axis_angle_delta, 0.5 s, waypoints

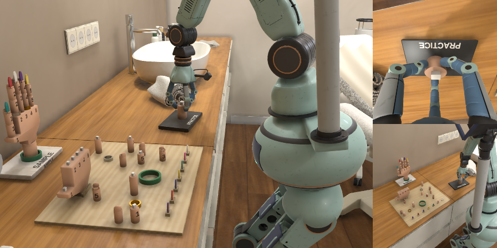R 318 -152 61, 1 1 -100, 65 76 1, 33, tips 0 -24 145, 23 7 146, -22 13 146. Base. Camera 150 1108 482, 12 -93 -36, -99 -12 -1

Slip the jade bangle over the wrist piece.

position: 0.0 0.0 0.1; rotation: 0.47 0.85 0.22 0.1; gripper: 6.2; thumb: 0.0 -1.5 0.1; index: 1.0 1.2 0.1; middle: -1.1 0.6 0.0
base: 0.0 0.0 0.0
